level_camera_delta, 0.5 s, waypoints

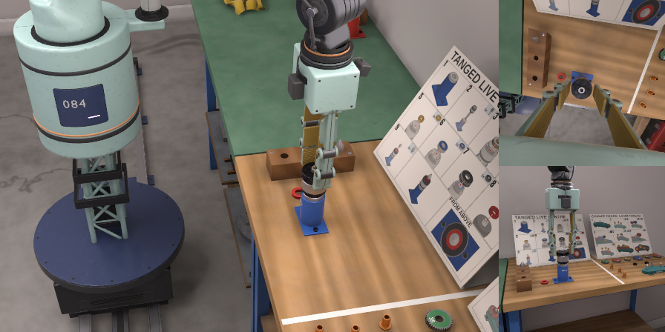R 130 794 970, 0 100 0, 24 0 -97, 62. Camera 940, 0 63 77, 100 0 0

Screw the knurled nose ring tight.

R500501500501405500500
